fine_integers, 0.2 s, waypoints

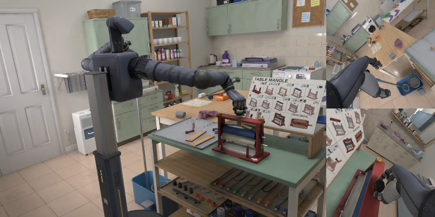R 456 -555 249, 0 0 -100, -18 -98 0, 24, tips 15 20 124, 15 73 126, 7 45 63, -10 43 56, -22 42 51. L 412 345 511, 0 1 -100, -100 0 0, 75, tips 15 -2 125, 24 -92 125, 6 -92 126, -10 -40 66, -21 -40 59. Base. Camera -816 -1355 701, 63 73 -26, 74 -67 -8
45618,-55536,24932,31258,-2760,32,2373,1481,2036,12443,1506,7293,12578,680,4526,6308,-1031,4299,5555,-2205,4171,5051,41233,34502,51129,-22165,22206,87,7519,1543,-180,12462,2383,-9193,12533,620,-9205,12561,-996,-4018,6626,-2095,-3956,5936,0,0,0

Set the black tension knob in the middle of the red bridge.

45410,-55616,25036,31195,3684,-86,2879,1457,1685,12439,1510,7712,12576,680,4477,6865,-1031,4102,5953,-2159,3971,5457,41052,34522,51179,-22159,22199,73,7536,1545,-170,12460,2379,-9195,12525,617,-9222,12562,-999,-4027,6603,-2138,-3954,5870,3,-1,1
